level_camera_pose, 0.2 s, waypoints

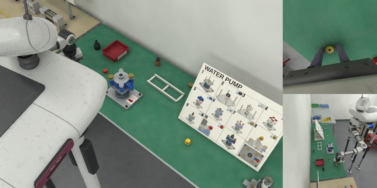R -372 1234 1156, -1 100 -1, 90 1 43, 42. Base. Camera 1250, -1 78 62, 100 1 0
R407809539499600499590501543042 B500500500

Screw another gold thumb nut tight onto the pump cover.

R407809539499600499590501543018
